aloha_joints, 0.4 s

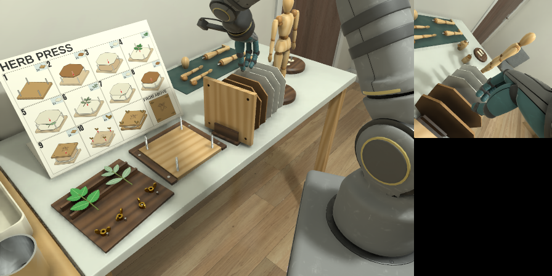R joints 37 29 -3 92 -42 52 91, 379 -388 195, 0 0 -100, -29 -96 0, 13, tips 13 27 105, 18 52 106, 3 52 105. Torso joints 579. Base. Camera 186 409 586, 29 -74 -61, -94 -34 -2
[0.651, 0.505, -0.060, 1.602, -0.736, 0.900, 1.591, 0.16, 0.013, 0.027, 0.105, 0.018, 0.052, 0.106, 0.003, 0.052, 0.105, 0.579, 0.000, 0.000, 0.000]

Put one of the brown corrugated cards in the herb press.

[0.651, 0.522, -0.069, 1.584, -0.735, 0.903, 1.605, 0.15, 0.013, 0.027, 0.105, 0.018, 0.052, 0.105, 0.003, 0.051, 0.105, 0.579, 0.000, 0.000, 0.000]
